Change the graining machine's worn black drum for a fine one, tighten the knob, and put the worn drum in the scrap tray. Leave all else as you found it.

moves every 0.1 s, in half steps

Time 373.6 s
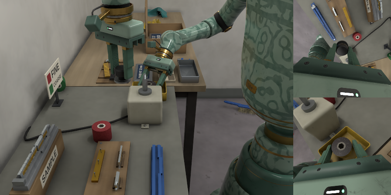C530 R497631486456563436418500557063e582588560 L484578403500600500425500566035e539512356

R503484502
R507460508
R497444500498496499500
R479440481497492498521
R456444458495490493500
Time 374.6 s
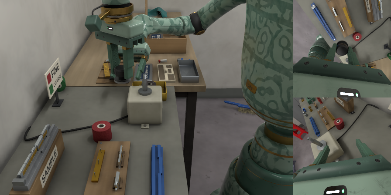C530 R476609465475561425408510539084e552587549 L484577403500600500425500566035e539512356

R442492412499474502500
R449508406502470504500e420494404
R459526407502468507500
R469540407505466509500
R479548413506468512500
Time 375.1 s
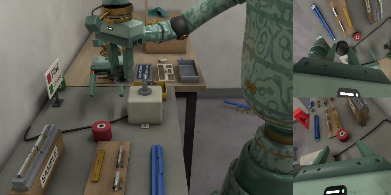C530 R465614443493562422401507514084e530584524 L484578403500600500425500566035e539512356

R486552423507470513500
R495542448505480509500
R500520477503492505500
hold
hold
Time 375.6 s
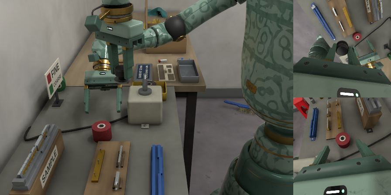C530 R463621432501564423400500499084e525581510 L484577403500600500425500566035e539512356

R502502501500500500500
R500500500
R500502497500500500492
R500512487
R500522474
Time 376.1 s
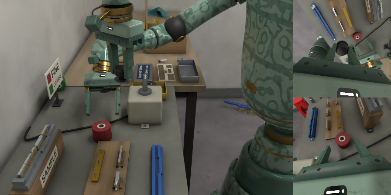C530 R463623430501564423400500499076e525581509 L484577403500600500425500566035e539512356

R501530463
R501534460
R501532463
R501526470
R501516483
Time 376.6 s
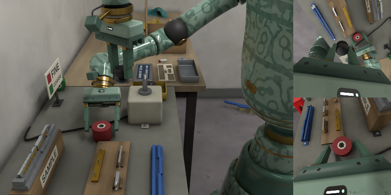C530 R463632421501564423400500499076e524581497 L484578403500600500425500566035e539512356

R501506493500500500469
R500500497
R500500497
hold
hold
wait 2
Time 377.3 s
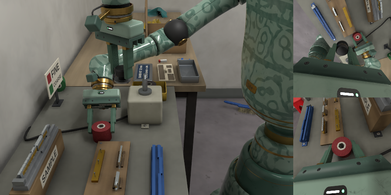C530 R462632420501564423400500499055e524580495 L484578403500600500425500566035e539512356

R502472501
R505444504
R512422514500502500500e501506554
R522414527499504502500e507508569 L502498501
R532412543499504502500e510506581
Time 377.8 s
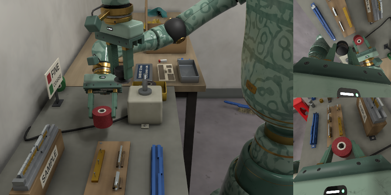C530 R465618423499564424400499501055e525581506 L484578403500600500425500566035e539512356

R540414552497504500500
R545420556498506499500
R548422555498506499500
R554426555498506499500
R561434555498506499500
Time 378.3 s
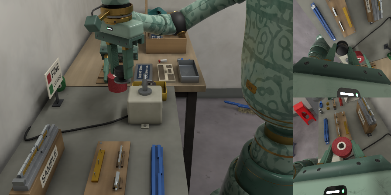C530 R477596437494564423400499507055e529580528 L484578403500600500425500566035e538512356

R572450557498508499500
R578466553500508497500e547504570
R566492542500506497500e546510551
R549512528500504497500
R525514514
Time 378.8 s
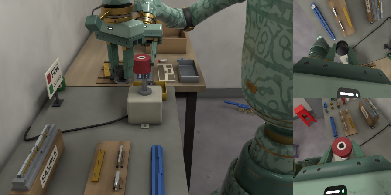C530 R494590449490564424401500514055e540581544 L484577403500600500425500566035e538512356

hold
hold
hold
R503510500502502501500
R503522500
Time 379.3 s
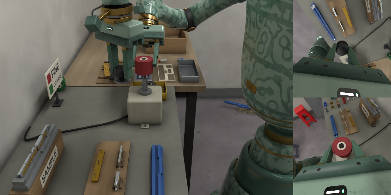C530 R495592450489564424401500514055e542582545 L484578403500600500425500566035e538512356

R503526500
R501528498
R500530500
R502532501
R502536501
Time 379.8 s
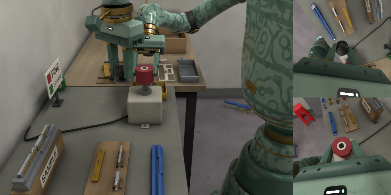C530 R495600450489564424401500514055e545585545 L484577403500600500425500566035e538512356

R501540498
R501534498
R502526501
hold
hold
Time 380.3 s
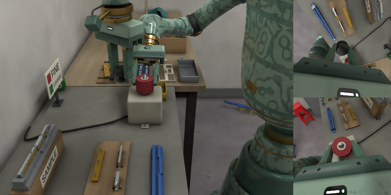C530 R495608450489564424401500514055e547587545 L484578403500600500425500566035e538512356

R501502498
hold
R500498500
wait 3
R502498501500500500511 L507504523
R502496504500500500521 L513510551
R505484519 L519516576
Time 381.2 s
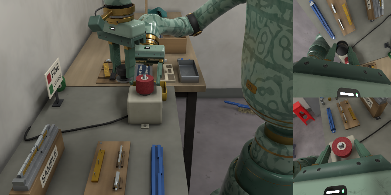C530 R495607450489564424401500514076e547587545 L485579408500600500425500566035e537512359

R505470539 L522518588
R502464560 L523520594
R495468575 L524520593
R482486585 L526520594
R471506586 L526520594
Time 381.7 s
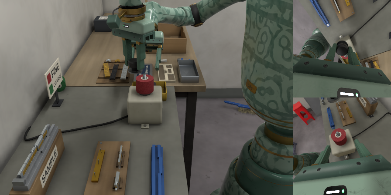C530 R494600466489564424401500514076e551579556 L491584432500600500425500566035e533514375

R472512572 L523522594
R480508551 L521524587
R490504525 L516534561
L510540533
R500500500 L503526512
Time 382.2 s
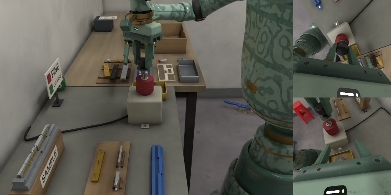C530 R489602478489564424401500514076e554575561 L496593451500600500425500566035e532519391

hold
hold
L503498500499500502500
hold
hold
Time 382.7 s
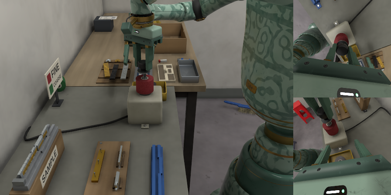C530 R489602478489564424401500514076e554575561 L496594451500600500425500566035e532520391

R501498498
hold
L501498498
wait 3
L503506500
L504516498
L504520498
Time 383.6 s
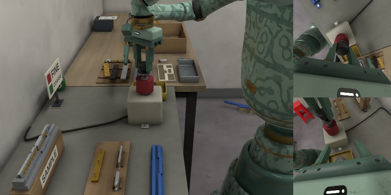C530 R489602478489564424401500514076e554575561 L496596451500600500425500566035e532521391

L502518497
L501516498
hold
hold
L503516500500500500500
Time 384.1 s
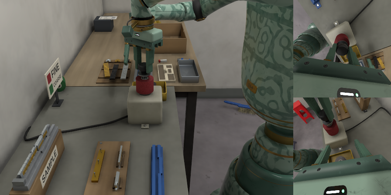C530 R489602478489564424401500514076e554575561 L496596451500600500425500566035e532521391

hold
hold
L501502498
L501490498
L501486498
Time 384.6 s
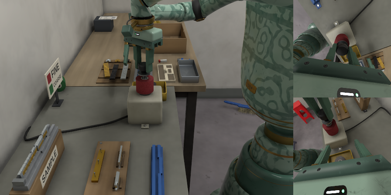C530 R489602478489564424401500514076e554575561 L496595451500600500425500566035e532521390

L503490500
hold
hold
L502506501
L503512500501500498500
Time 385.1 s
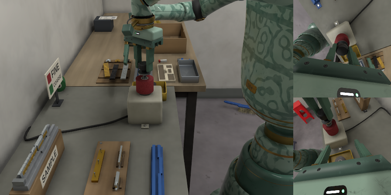C530 R489602478489564424401500514076e554575561 L497595451500600500425500566035e532520390

L503516500
L500516500500500500500
L500510500
hold
hold
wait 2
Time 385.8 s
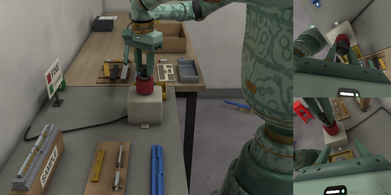C530 R489602478489564424401500514076e554575561 L497598451500600500425500566035e531522391

L500500500500546500500
L500502500500590500500
L501502498502608501500
L501502498500610500500e497528488
L501502498501612498500
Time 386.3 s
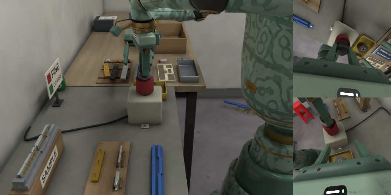C530 R489602478489564424401500514076e554575561 L497598451500600500488500599035e530528389

L501502498501610498500
L502502497501610498500
L502504497501612498500
L502504497501612498500
L502504497501610498500
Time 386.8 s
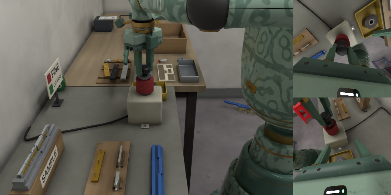C530 R489602478489564424401500514076e554575561 L497598452499600500578501562035e530536387

L502504497501610498500
L502504497502612497500
L502504497501612496500
L501504496500610497500
L501504496500610497500
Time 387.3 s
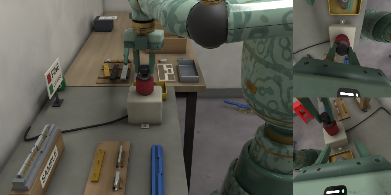C530 R489602478489564424401500514076e554575561 L497598452499600501594501466035e530544387

L501504496500612497500
L501506496500612497500
L501506496500610497500
L501506496500610497500
L501506496500612497500
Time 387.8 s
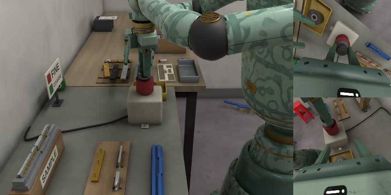C530 R489602478489564424401500514076e554575561 L497598451499600501521501402035e531551387

L502506497500612497500
L502506497500610497500
L501506498500610497500
L501506498500610497500
L501506498501612498500
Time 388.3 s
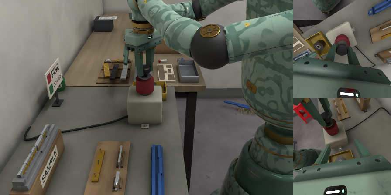C530 R489602478489564424401500514076e554575561 L497598451500600500428500431035e533557390

L503506500501604498500
L503506500501566498500
L503506500500526497500
hold
hold
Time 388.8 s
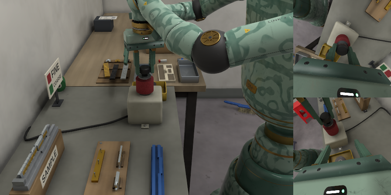C530 R489602478489564424401500514076e554575561 L496598451499600500403499475035e534560391

L500500500500500500500
hold
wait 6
L500500500500492500512
L503502500500454497500
L504506498498412499500
